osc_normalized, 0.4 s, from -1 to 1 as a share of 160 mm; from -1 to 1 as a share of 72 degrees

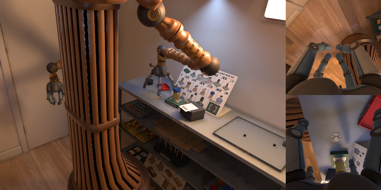R 459 19 884, 0 0 -100, 70 -71 0, 195, tips 0 -109 179, 141 0 161, 0 109 179, -142 0 161. L -115 559 702, 0 0 -100, 99 17 0, 30, tips 0 25 179, 24 0 179, 0 -25 179, -25 0 179. Base. Camera -652 -1023 1589, 60 66 -45, 76 -65 5

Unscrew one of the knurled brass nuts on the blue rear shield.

[0.014, -0.069, 0.042, -0.001, 0.001, 0.044, -0.80, 0.000, 0.085, 0.000, 0.000, 0.000, 0.000, 0.000, -0.076, 0.002, 0.000, 0.000, 0.000, 0.000, 0.000, 0.000, 0.000, 0.000, 0.000, 0.69, 0.000, 0.000, 0.000, 0.000, 0.000, 0.000, 0.000, 0.000, 0.000, 0.000, 0.000, 0.000, 0.000, 0.000, 0.000]
